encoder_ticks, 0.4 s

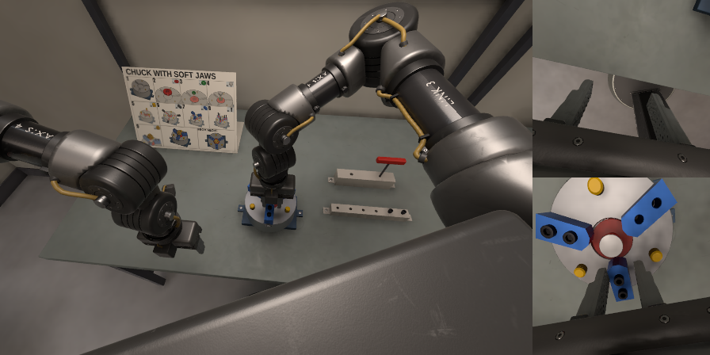R joints 94 15 -116 121 -67 -9 36, 399 -126 944, 0 0 -100, -38 -92 0, 32. L joints 97 11 -114 136 -69 -11 9, 332 120 973, 0 0 -100, -38 -92 0, 69. Torso joints 827. Base. Head -17 56. Camera 119 -22 1511, 54 -17 -83, -30 -95 0
3118,2221,730,3425,1288,1946,2454,32,3152,2174,748,3598,1265,1917,2150,69,827,0,0,2048,1852,2680

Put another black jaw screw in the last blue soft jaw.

3138,2242,738,3456,1280,1957,2483,32,3153,2172,748,3598,1265,1917,2152,69,827,0,0,2048,1852,2680
